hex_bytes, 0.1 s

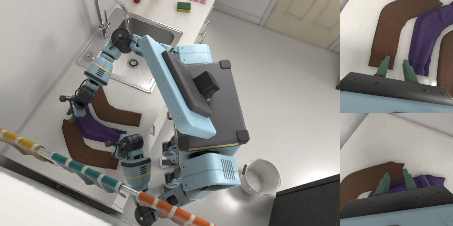R -433 1203 531, -56 80 -23, -36 1 93, 36. L -189 1206 358, -50 86 9, 17 0 98, 36. Base. Camera 2173, 7 90 43, 100 -7 0

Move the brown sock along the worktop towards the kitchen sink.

81777F87D800800800AB77D476B85B800800800AB3800800800
